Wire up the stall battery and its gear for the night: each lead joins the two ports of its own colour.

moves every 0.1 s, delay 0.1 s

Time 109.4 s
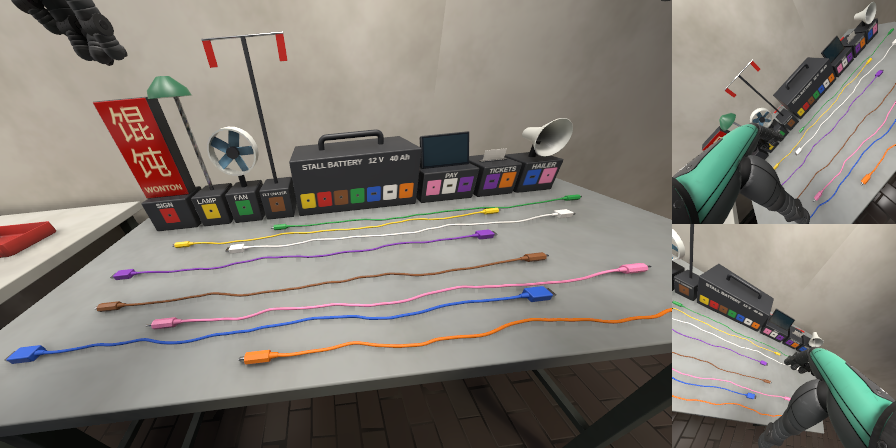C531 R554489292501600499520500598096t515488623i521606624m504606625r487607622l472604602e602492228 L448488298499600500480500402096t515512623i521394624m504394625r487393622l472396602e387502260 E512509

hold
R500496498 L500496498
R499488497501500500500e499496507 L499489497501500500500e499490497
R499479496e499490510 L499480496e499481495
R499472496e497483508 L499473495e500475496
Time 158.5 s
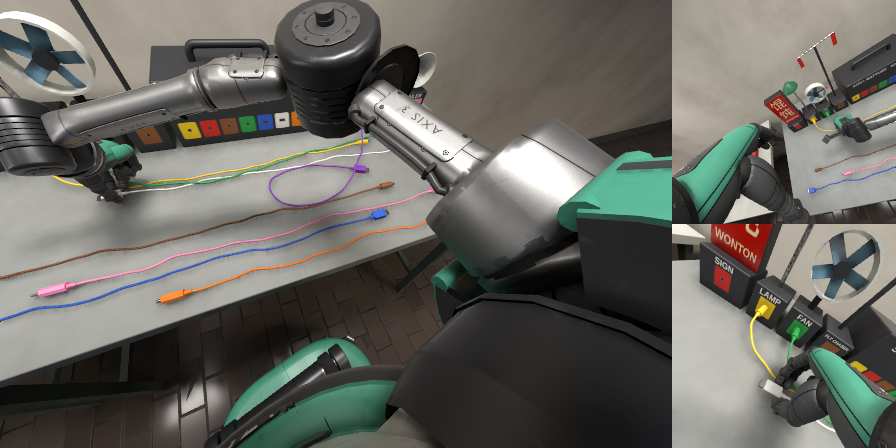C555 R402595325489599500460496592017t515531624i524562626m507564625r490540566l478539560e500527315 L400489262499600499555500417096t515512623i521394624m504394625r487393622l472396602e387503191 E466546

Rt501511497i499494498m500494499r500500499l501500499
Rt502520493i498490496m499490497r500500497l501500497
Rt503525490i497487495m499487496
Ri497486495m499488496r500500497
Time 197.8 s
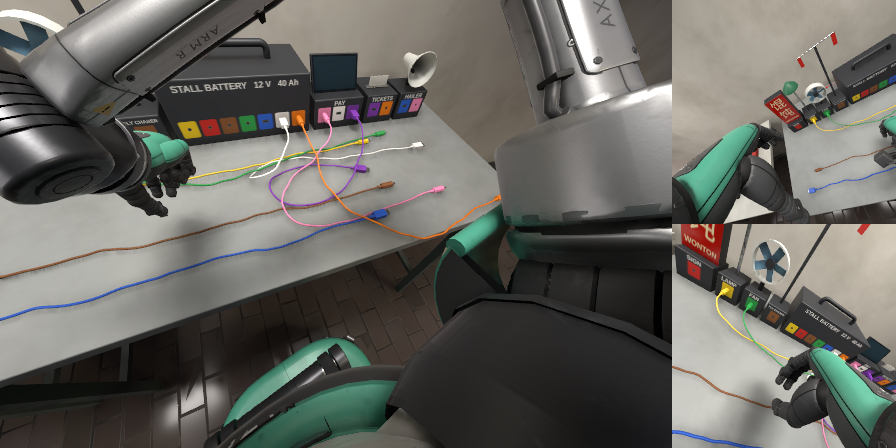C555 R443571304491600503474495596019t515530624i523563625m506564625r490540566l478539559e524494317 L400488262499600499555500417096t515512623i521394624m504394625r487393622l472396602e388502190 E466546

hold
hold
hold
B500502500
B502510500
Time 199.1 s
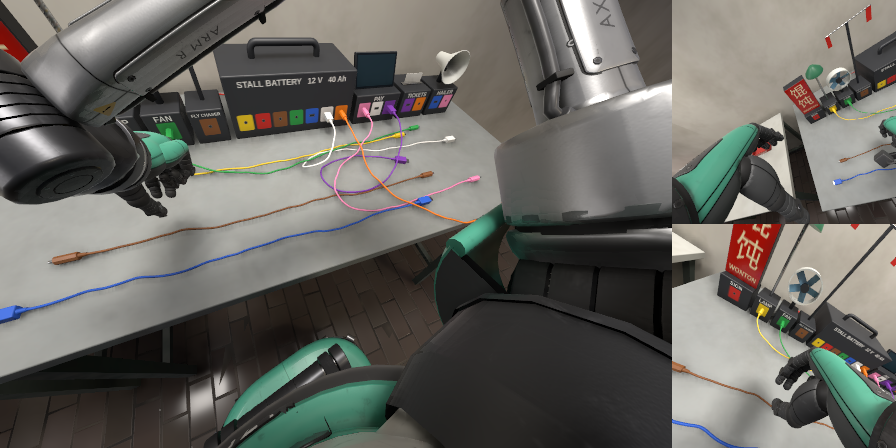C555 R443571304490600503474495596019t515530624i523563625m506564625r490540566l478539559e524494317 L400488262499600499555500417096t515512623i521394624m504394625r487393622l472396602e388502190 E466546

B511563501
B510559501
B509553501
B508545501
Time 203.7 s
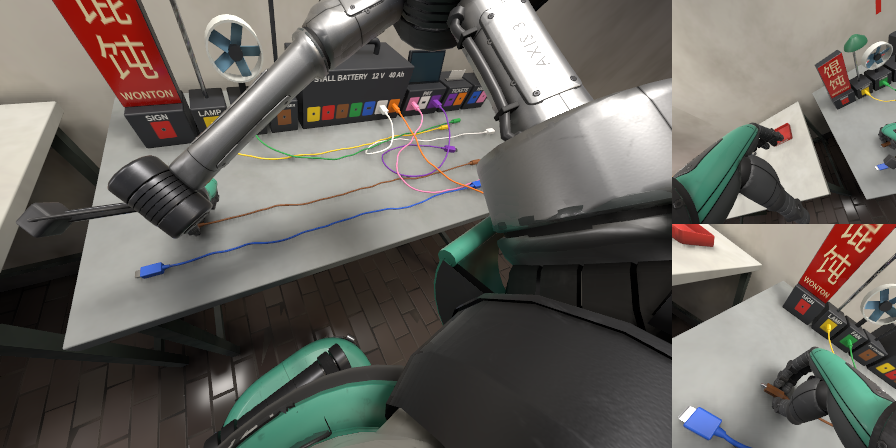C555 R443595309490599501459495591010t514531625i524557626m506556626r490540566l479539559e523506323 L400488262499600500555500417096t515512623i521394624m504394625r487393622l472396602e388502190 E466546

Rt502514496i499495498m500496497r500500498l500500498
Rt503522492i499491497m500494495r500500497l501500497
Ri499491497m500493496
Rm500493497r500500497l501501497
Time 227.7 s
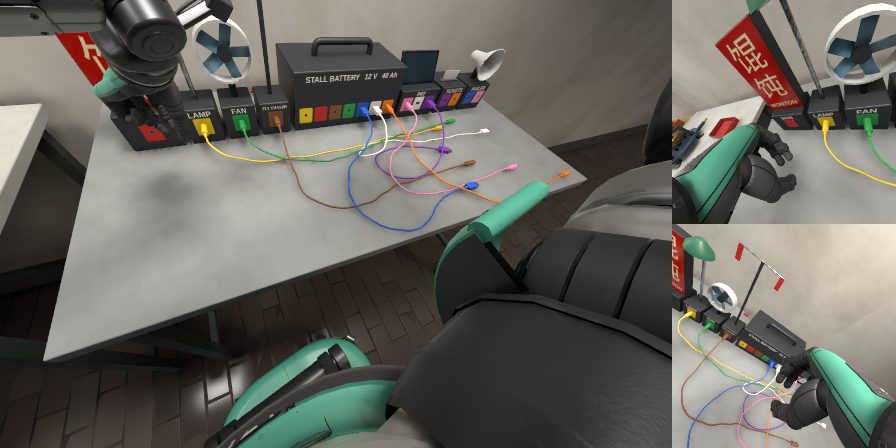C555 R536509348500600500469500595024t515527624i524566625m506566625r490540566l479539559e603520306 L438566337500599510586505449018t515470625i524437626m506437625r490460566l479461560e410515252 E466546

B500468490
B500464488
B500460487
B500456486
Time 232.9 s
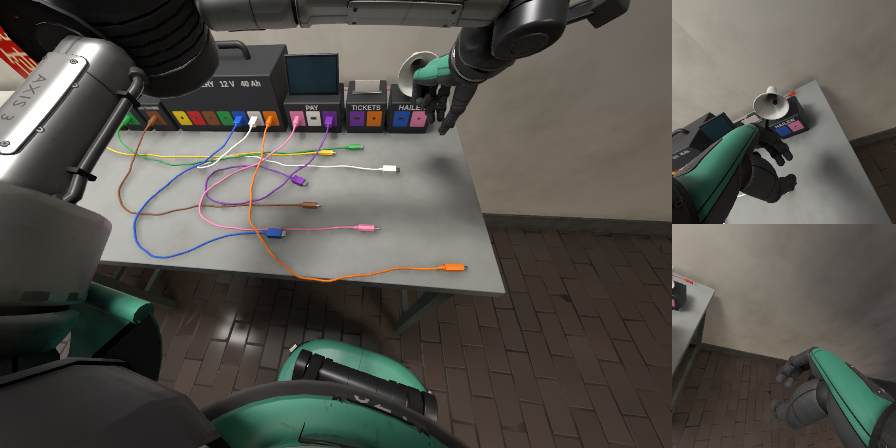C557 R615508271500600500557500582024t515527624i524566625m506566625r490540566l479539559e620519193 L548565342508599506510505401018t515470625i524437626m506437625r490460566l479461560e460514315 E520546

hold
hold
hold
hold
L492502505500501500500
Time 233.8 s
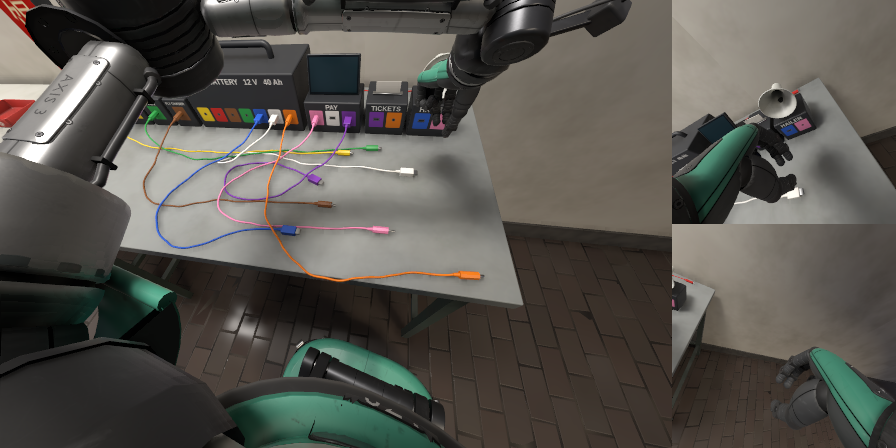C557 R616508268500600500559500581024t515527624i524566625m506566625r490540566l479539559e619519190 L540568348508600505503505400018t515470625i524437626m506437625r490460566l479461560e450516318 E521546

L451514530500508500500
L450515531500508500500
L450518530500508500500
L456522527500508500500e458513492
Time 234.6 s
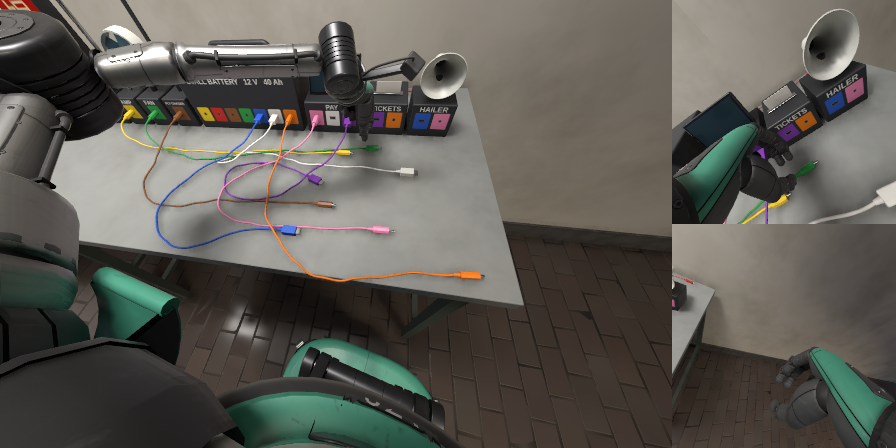C557 R616508268500600500559500581024t515527624i524566625m506566625r490540566l479539559e619519190 L509585368509600503481505402018t515470625i524437626m506437625r490460566l479461560e419525314 E521546

hold
hold
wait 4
L499499500
hold
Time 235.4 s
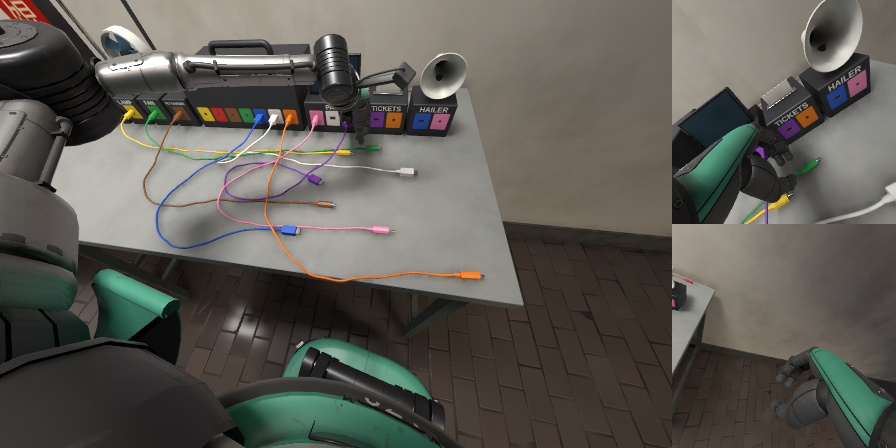C557 R616508268500600500559500581024t515527624i524566625m506566625r490540566l479539559e619519190 L508586368509599504481506402018t515470625i524437626m506437625r490460566l479461560e418525314 E521546

hold
hold
L507510498499495500500
L514520496499491499500
L513523497500493500500
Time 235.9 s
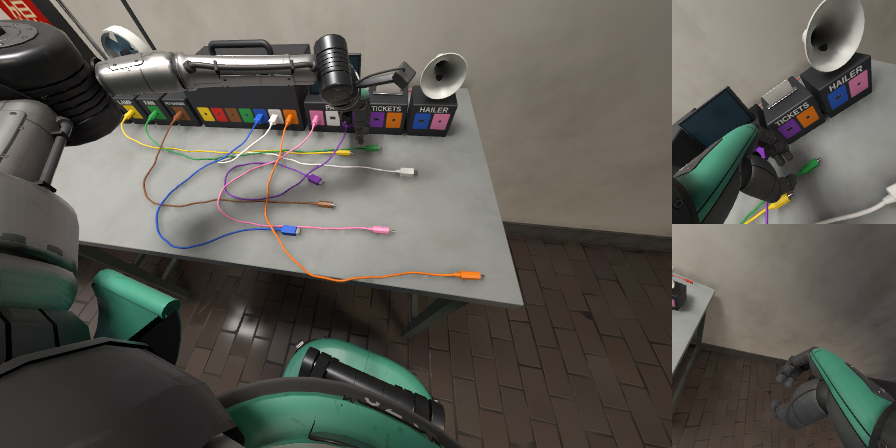C557 R616508268500600500559500581024t515527624i524566625m506566625r490540566l479539559e619519190 L510588368509600503485505401018t515470625i524437626m506437625r490460566l479461560e422527316 E521546

L506518499500496500500
L502510500
hold
hold
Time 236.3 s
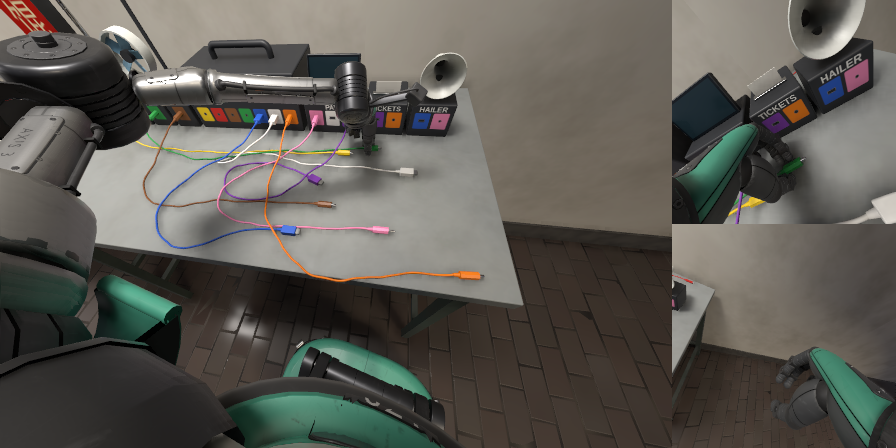C557 R616508268500600500559500581024t515527624i524566625m506566625r490540566l479539559e619519190 L513594367510599504491505401018t514470625i524437626m506437625r490460566l479461560e425529317 E521546

hold
Lt501501500
hold
Lt502501500
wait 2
L499502500
L499503500
hold
Lt502500500
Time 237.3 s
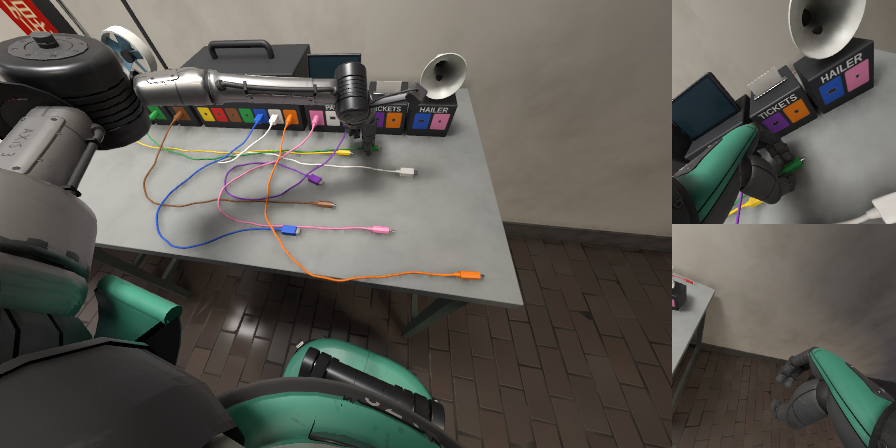C557 R616508268500600500559500581024t515527624i524566625m506566625r490540566l479539559e619519191 L512594367510599504491505401018t515470624i524437626m506437625r490460566l479461560e424529317 E521546

L500503500
hold
Lt502501501
hold
Lt501499501i500503500m500503500
Lt500496500i500506500m500505500
Lt500495500
L500504500t500494500i500506500m500505500
Lt501494500i500506500m500505500
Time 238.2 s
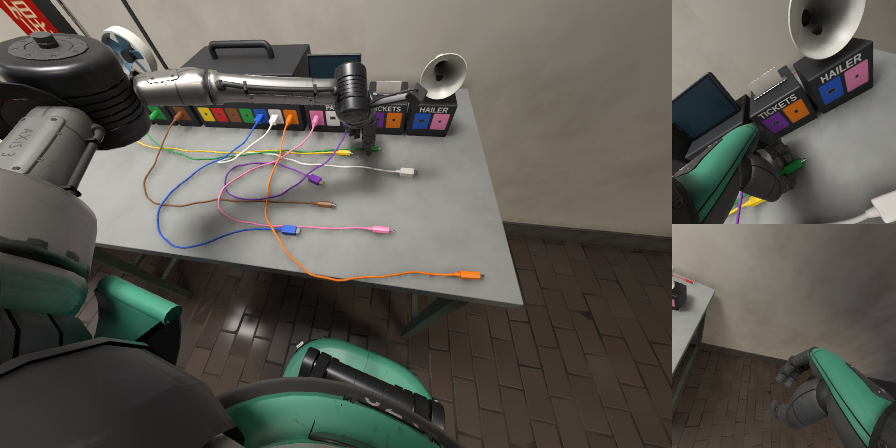C557 R616508268500600500559500581024t515527624i524566625m506566625r490540566l479539559e619519191 L513594367510599504491505401012t514468625i524442626m506441625r490460566l479461560e424529317 E521546

Lt501498499i500501499m500505500
Lt501493498i499503499m500501499
Lt502486495i498506497m500503497r500500498l500500498
Lt502478493i498509497m499506496r500500497l501500497
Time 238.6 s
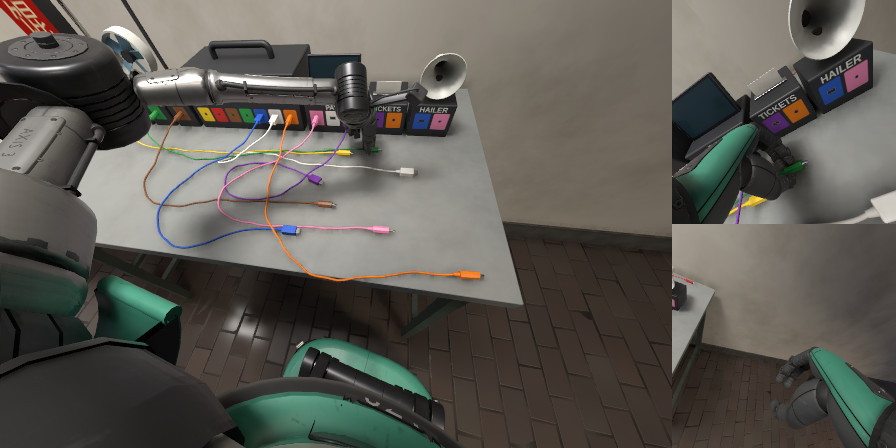C557 R616508268500600500559500581024t515527624i524566625m506566625r490540566l479539559e619519191 L513594367510599504491505401009t514468625i524443626m506444625r490460566l479461560e424529317 E521546

Lt502478492i498510496m499508496
Lt502479493i498511496r500500497l501499497
Lr500500497
Lt503480493l500500498
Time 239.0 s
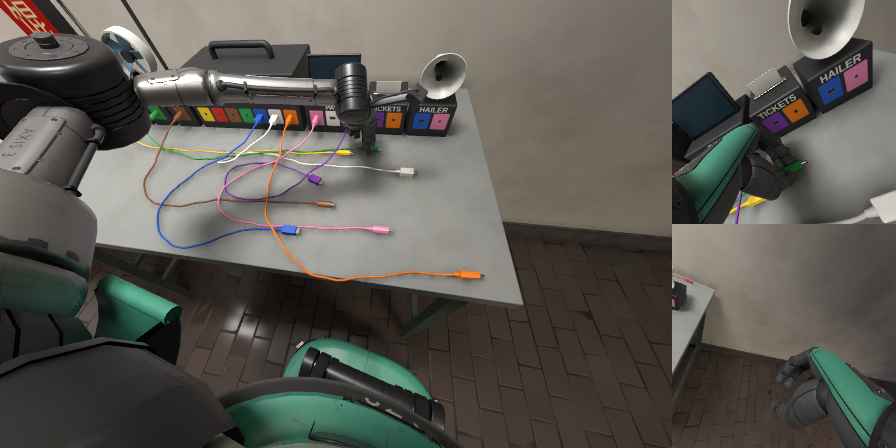C557 R616508268500600500559500581024t515527624i524566625m506566625r490540566l479539559e619519191 L513594367510599504491505401006t514466624i524444626m506444624r490460562l479460556e424529317 E521546

Lr500500497l500500498
hold
L499502501r500499497l500499498
L495493500500495500500
L489482500500488500500l500499498e498490499
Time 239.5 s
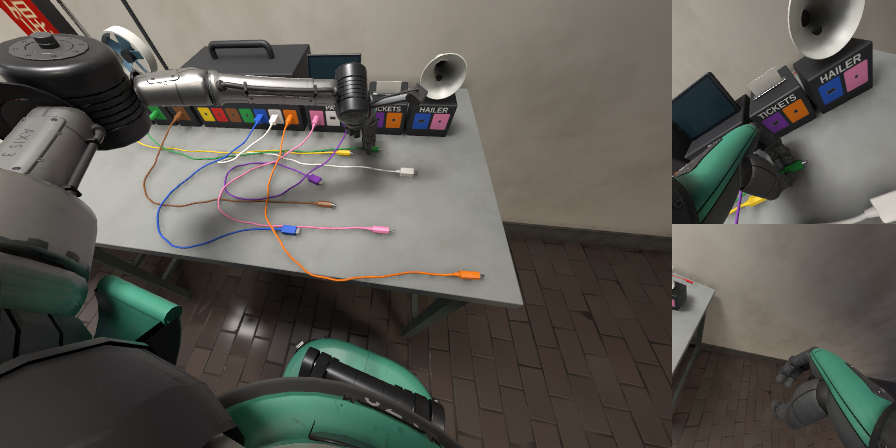C557 R616508268500600500559500581024t515527624i524566625m506566625r490540566l479539559e619519190 L512594367510599504491505400006t514465624i524444626m506444624r490460558l479459553e424529317 E521546

L480469499501480500500r499499498l500499498e496484498
L469463497500474500500
L454469496500470500500
L442478497500469500500r500498499
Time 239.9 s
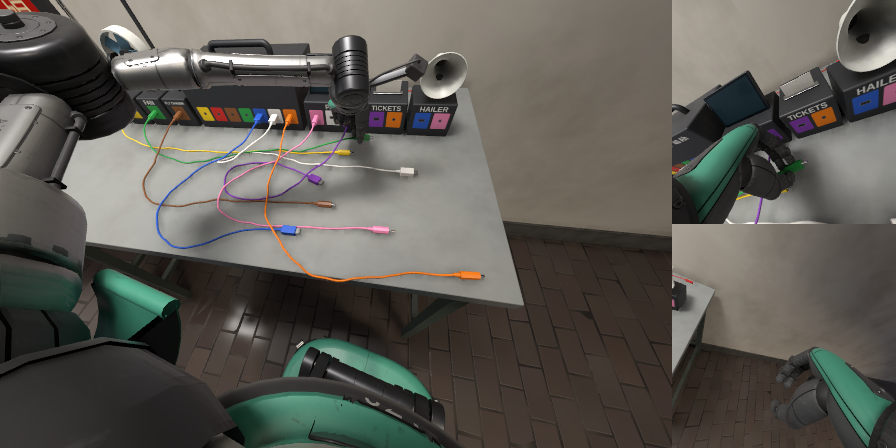C557 R616508268500600500559500581024t515527624i524566625m506566625r490540566l479539559e619519190 L502581367509599507522505403006t514465624i524444626m506444625r490459556l478458551e420523315 E521546

L434488497500470500500e470496486
L432494497499471500500e469497484
L431497496499471500500
L430499496499472501500
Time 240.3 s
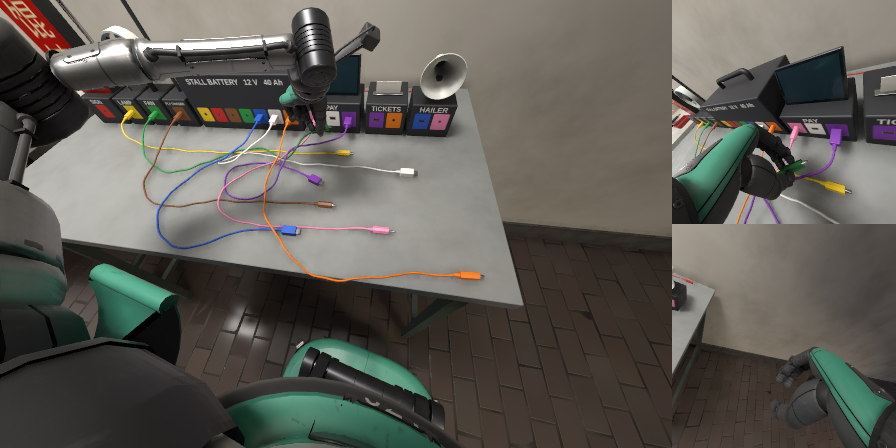C557 R616508268500600500559500581024t515527624i524566625m506566625r490540566l479539559e619519190 L476577366506599510560505420006t514465624i524444626m506444625r490457556l478458551e407523308 E521546

L430499497500472501500
L430499497499472500500
L430499497499471500500
L432500498500471500500e480502481
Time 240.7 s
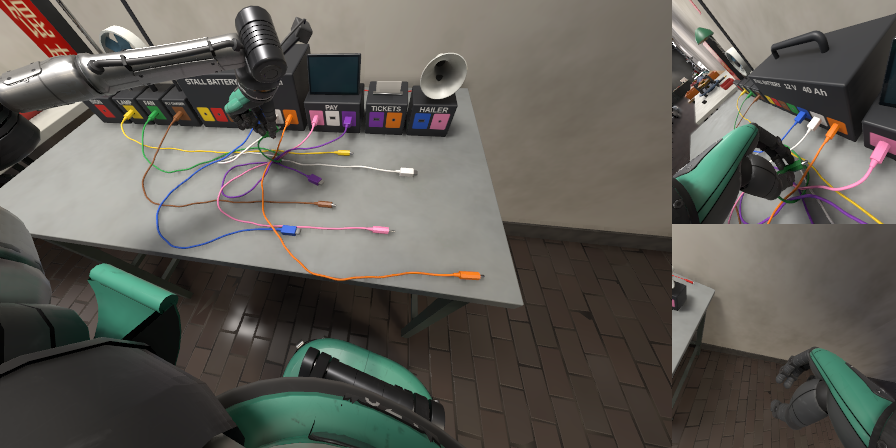C557 R616508268500600500559500581024t515527624i524566625m506566625r490540566l479539559e619519190 L447576365502599512587504450006t514465624i524444626m506444625r490457556l478458551e395526299 E521546

L443507502500470501500
L458515507500470500500
L479520512500477501500
L495519515500486501500
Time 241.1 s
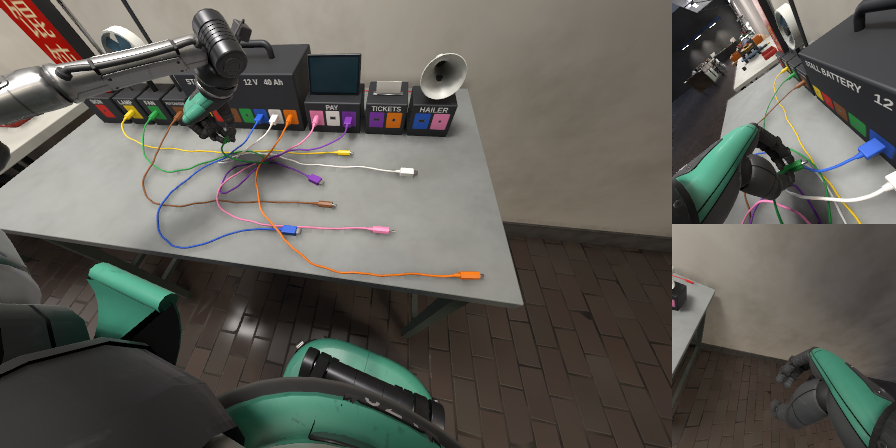C557 R616508268500600500559500581024t515527624i524566625m506566625r490540566l479539559e619519190 L425580366497599511599504490006t514465624i524444626m506444625r490457556l478458551e394527298 E521546

L502512511500493501500
hold
hold
hold
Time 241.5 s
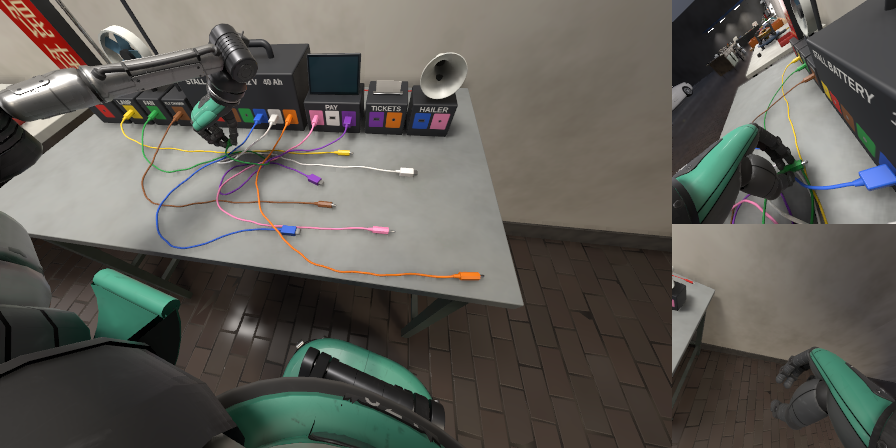C557 R616508268500600500559500581024t515527624i524566625m506566625r490540566l479539559e619519190 L425585370495599511600505499006t514465624i524444626m506444625r490457556l478458551e397527301 E521546

hold
hold
L502500511
L503499521500501499500
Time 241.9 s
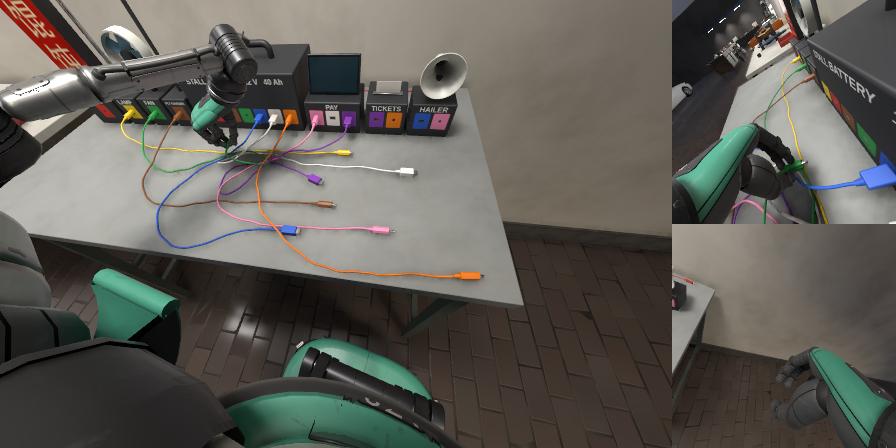C557 R616508268500600500559500581024t515527624i524566625m506566625r490540566l479539559e619519190 L426585371495599511600505499006t514465624i524444626m506444625r490457556l478458551e398528302 E521546

L505499527
L505499526
L504500526e520498514
L504499525501500500500e520498513
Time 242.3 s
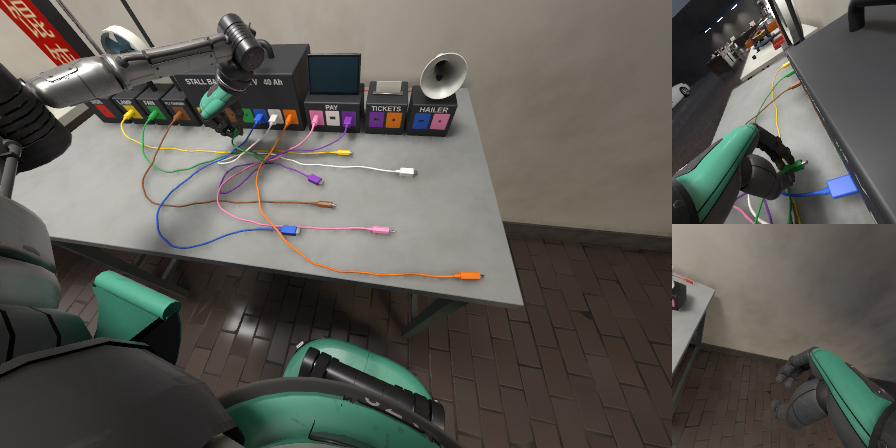C557 R616508268500600500559500581024t515527624i524566625m506566625r490540566l479539559e619519190 L427584382496599511600504498006t514465624i524444626m506444625r490457556l478458551e405527308 E521546

L504499522e517497509
L503499517
L502499512
L501499509
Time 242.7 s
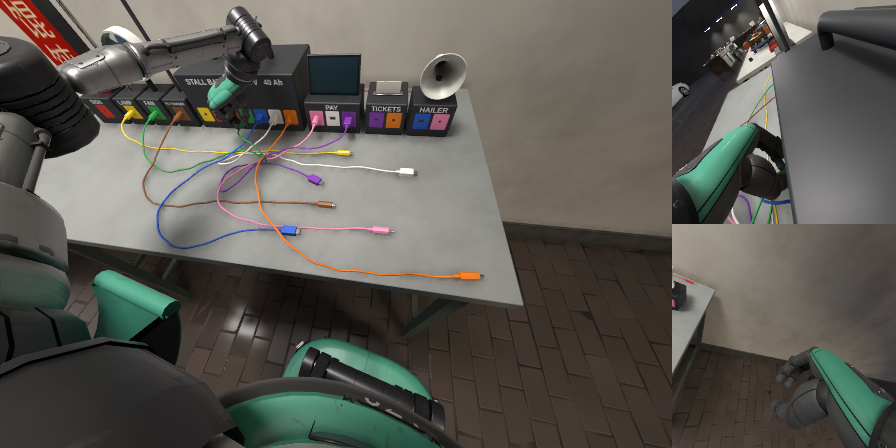C557 R616508268500600500559500581024t515527624i524566625m506566625r490540566l479539559e619519190 L429584390496599511600504498006t514465624i524444626m506444625r490457556l478458551e412527312 E521546

L501499506
L501498504
L502499503
L502499503
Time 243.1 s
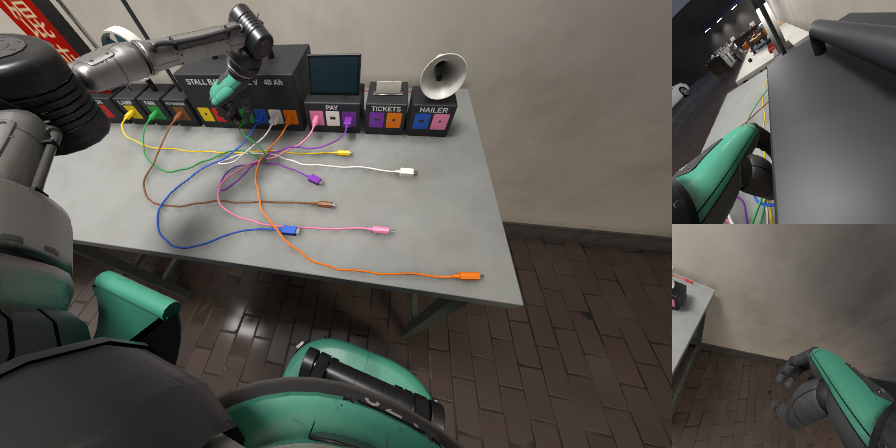C557 R616508268500600500559500581024t515527624i524566625m506566625r490540566l479539559e619519190 L429584392496599511600504499006t514465624i524443626m506444625r490457556l478458551e414527313 E521546

L501500503501501500500
hold
hold
hold
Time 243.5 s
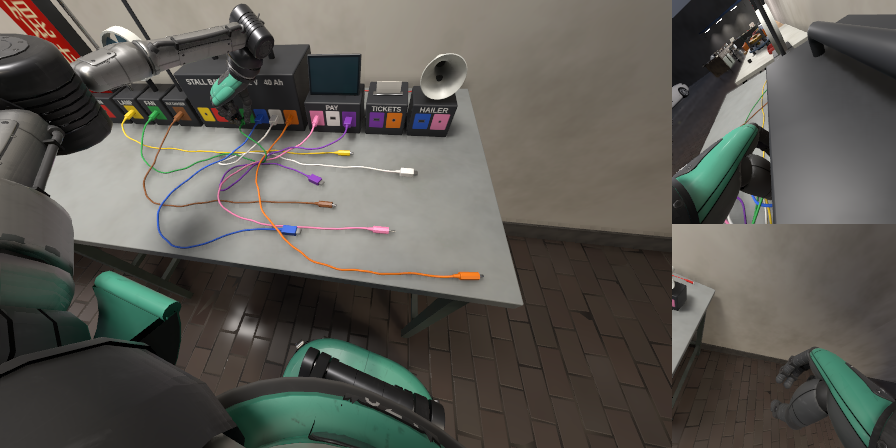C557 R616508268500600500559500581024t515527624i524566625m506566625r490540566l479539559e619519190 L429584392496599512600504498006t514465624i524443626m506444625r490457556l478458551e414527313 E521546

hold
hold
L502499504t504475490i497513494m500510495
L503499506t504474490i497514495
L504500507i497514494
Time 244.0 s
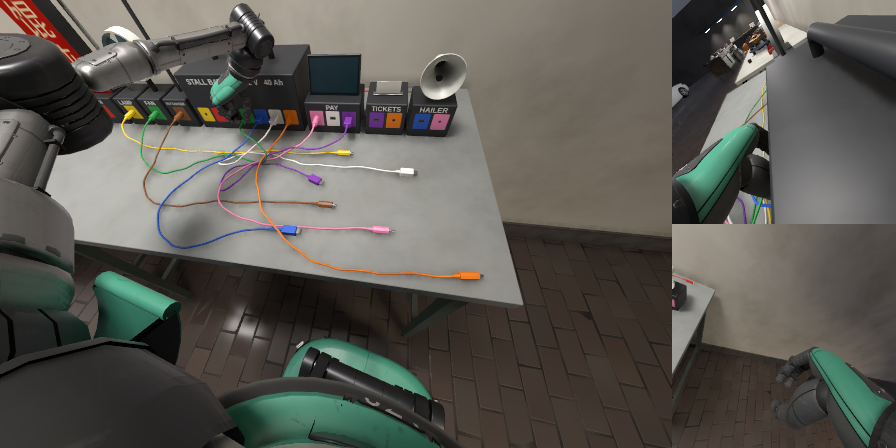C557 R616508268500600500559500581024t515527624i524566625m506566625r490540566l479539559e619519191 L430584393496599511600504498006t514464624i524443626m506444624r490457556l478458551e415527313 E521546

L505500508m500511495
L505500509
L505500508
L505499508
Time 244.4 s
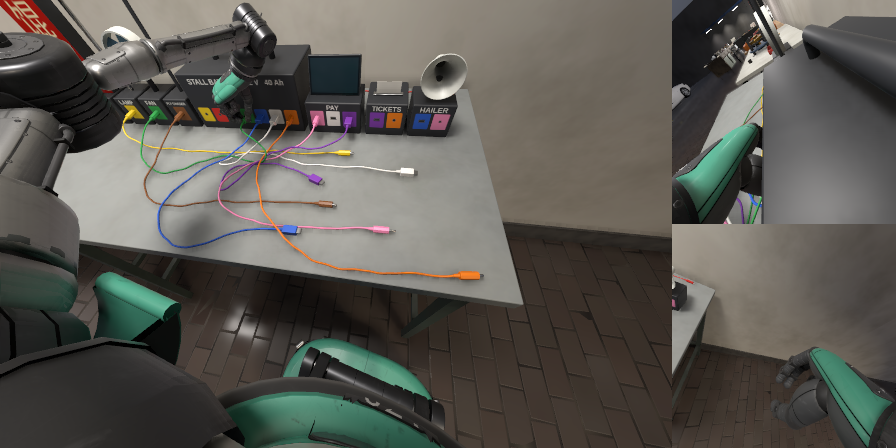C556 R616508268500600500559500581024t515527624i524566625m506566625r490540566l479539559e620519191 L430584394495599511600505499005t513463624i523443626m507443625r490457556l478458551e417527315 E521546

hold
hold
L502500501t504481493i498511496m499509496
L500500496t501494498i499504499m500503499
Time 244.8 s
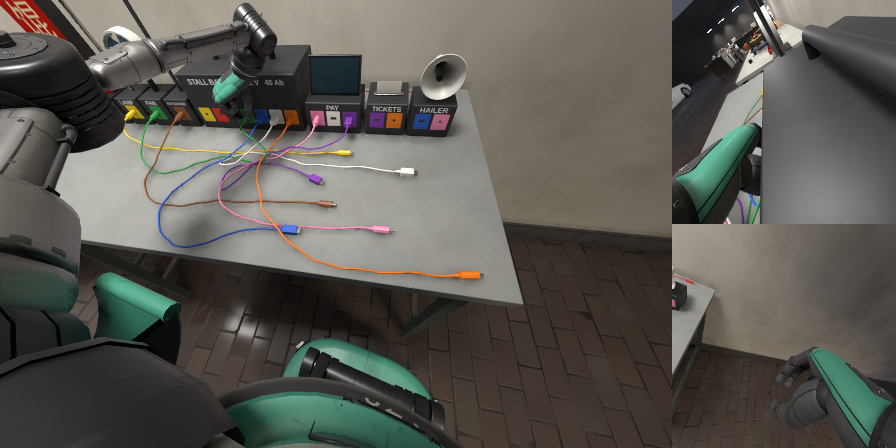C556 R616508268500600500559500581024t515527624i524566625m506566625r490540566l479539559e620519191 L430584394495599511600505498006t513463624i524443626m507443625r490457556l478458551e417527314 E521546

L499500496t499501500i500499500m500499500
L500499497500500500500t499501500
L500494497t499502500i500499500m500498500
L500488494t499502500i499499500m500498500
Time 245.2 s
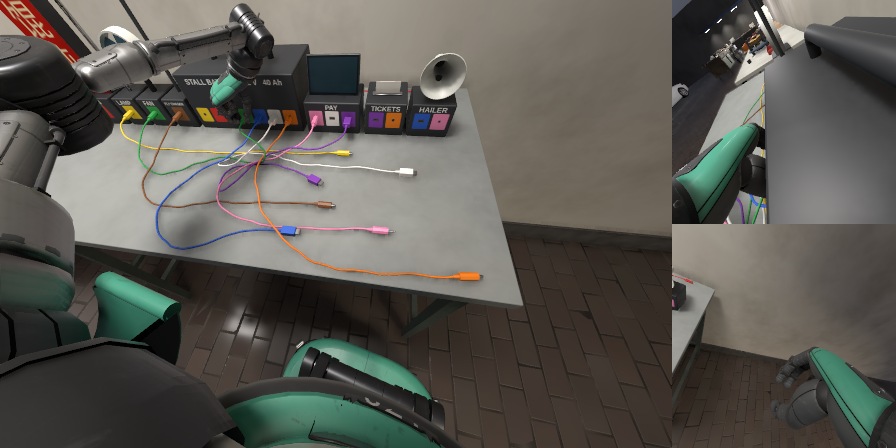C557 R616508268500600500559500581024t515527624i524566625m506566625r490540566l479539559e619519190 L429584392496599512600505498009t513465624i524440626m507441625r490457556l478458551e414527312 E521546

L500480485500502500500t500505500i499495499m500495500r500501501l500501501
L505477475500506500500t501504500i500496499r500501502l500500503
L520479471500516500500t502503500r500502506l500501503
L537486472499526500500r500501504l501502506e482492488
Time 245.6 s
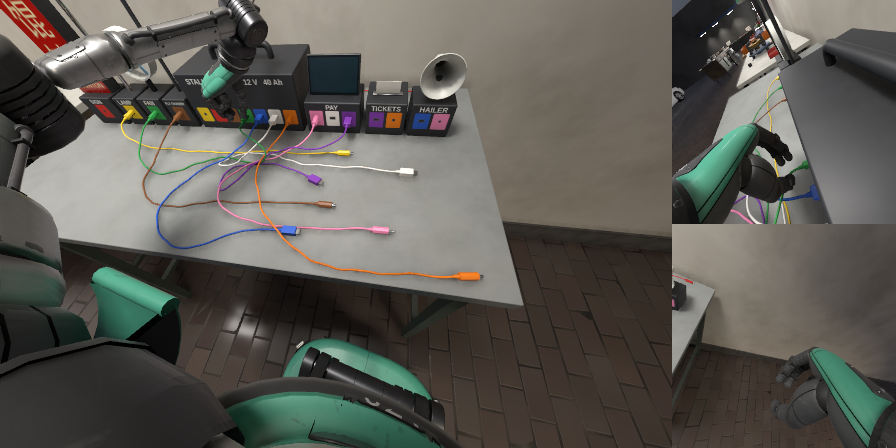C557 R616508268500600500559500581024t515527624i524566625m506566625r490540566l479539559e619519190 L433575384497599513599505488018t514470624i523436625m507436625r490458558l478459553e406524308 E521546

L547493478499531501500r500502504e491492493
L550499483499532501500r500502504l500500503
L551501485499533500500l500500502
L550503485499533500500r500500502
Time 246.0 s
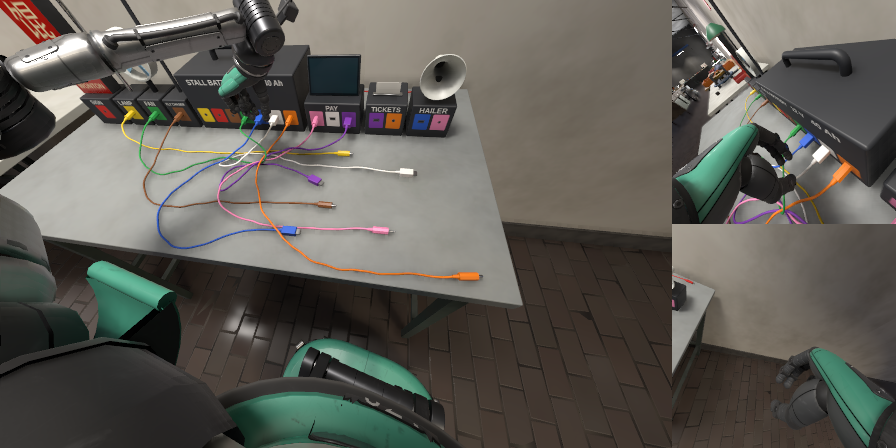C557 R616508268500600500559500581024t515527624i524566625m506566625r490540566l479539559e619519190 L453574376501599512583505445019t515470624i523436625m507436625r490461564l478460558e404523306 E521546

L550502486500532500500r500500502
L550502487500532500500r500499501l501500501e503497502
L548504487500533500500r500499501
L544506488500533500500r500499501
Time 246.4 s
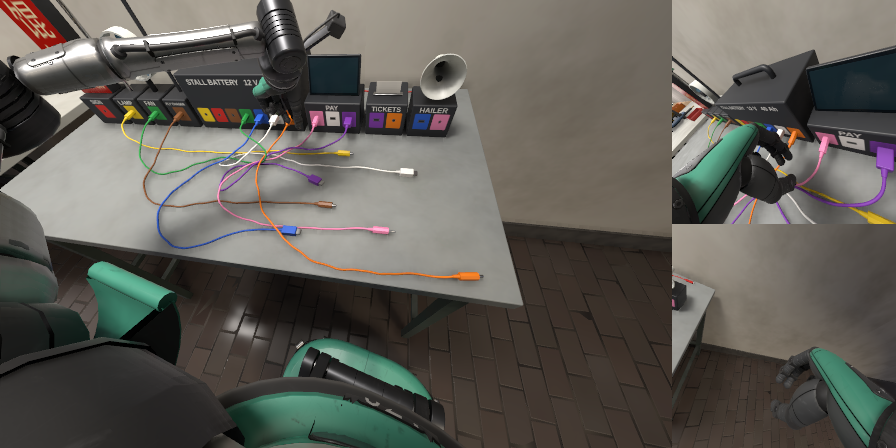C557 R616508268500600500559500581024t515527624i524566625m506566625r490540566l479539559e619519190 L474575370506599510549506413019t515470624i524436625m507436625r490460565l479461559e405522307 E521546

L539511489500532500500
L534515490500531500500
L528518492500529500500
L520517494500525500500e496504498
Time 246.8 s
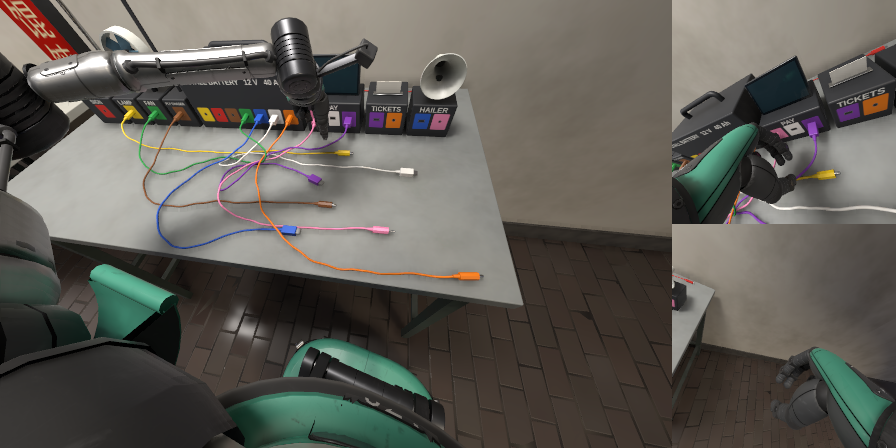C557 R616508268500600500559500581024t515527624i524566625m506566625r490540566l479539559e619519190 L489581365508599506507506400019t515470624i524436625m507436625r490460566l479461560e406525308 E521546

L510512497500515499500e497501498
L503504499500506499500
hold
hold
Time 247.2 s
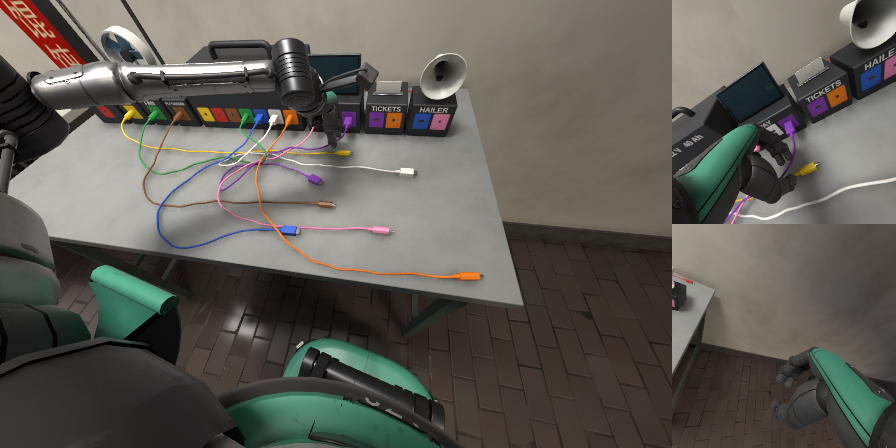C557 R616508268500600500559500581024t515527624i524566625m506566625r490540566l479539559e619519190 L492584364509599505493506400019t515470624i524436625m507436625r490460566l479461560e405525307 E521546

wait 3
L499500500
hold
hold
L500500500
hold
L501501500
L504510501500502500500
L507519501500504501500
